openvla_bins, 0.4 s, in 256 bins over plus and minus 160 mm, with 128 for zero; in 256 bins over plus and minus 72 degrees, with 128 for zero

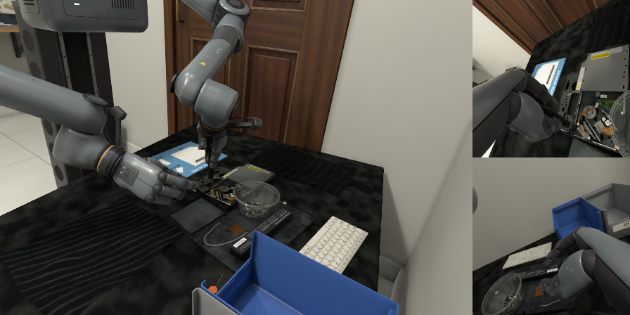R -105 56 596, 69 28 67, 55 39 -73, 8, tips 17 29 123, 25 64 125, 6 44 75, -13 40 67. L -62 9 755, -14 87 47, 15 48 -86, 8, tips 16 -34 123, 24 -58 124, 6 -59 124, -14 -43 56. Base. Camera 960, 7 -90 -44

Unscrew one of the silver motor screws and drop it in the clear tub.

128 128 128 128 128 128 22 128 128 128 128 128 128 128 128 128 128 128 128 129 130 129 128 128 128 0 128 128 128 128 128 128 128 128 128 128 128 128 128 128 128
